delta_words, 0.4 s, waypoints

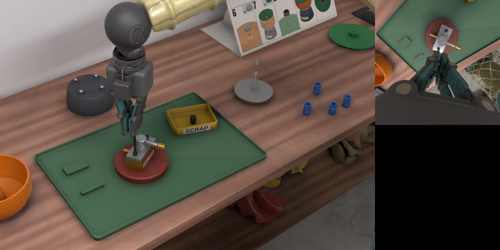R -92 796 976, 0 100 -1, 96 -1 -30, 4. Camera 957, 2 63 77, 100 -3 0

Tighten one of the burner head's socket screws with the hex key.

R left 8 down 3 away 7 cw 51 close 4
